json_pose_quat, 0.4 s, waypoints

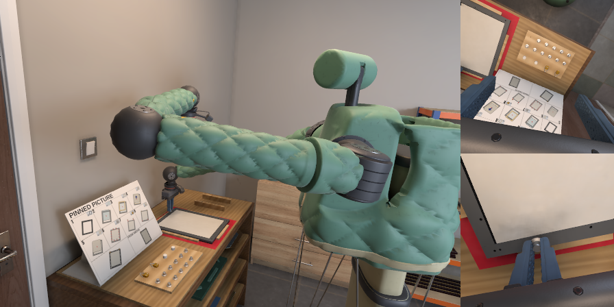R 832 -478 60, 0 0 -100, 19 98 0, 10. L 634 -97 511, 0 0 -100, 0 100 0, 110. Base. Camera 317 983 794, 13 -96 -25, -99 -15 6
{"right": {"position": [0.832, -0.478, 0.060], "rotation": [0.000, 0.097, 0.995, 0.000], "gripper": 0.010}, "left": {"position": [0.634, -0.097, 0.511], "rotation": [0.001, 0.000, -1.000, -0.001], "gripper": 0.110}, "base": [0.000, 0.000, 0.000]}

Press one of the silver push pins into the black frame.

{"right": {"position": [0.830, -0.478, 0.037], "rotation": [0.001, 0.097, 0.995, 0.000], "gripper": 0.000}, "left": {"position": [0.633, -0.097, 0.511]}}
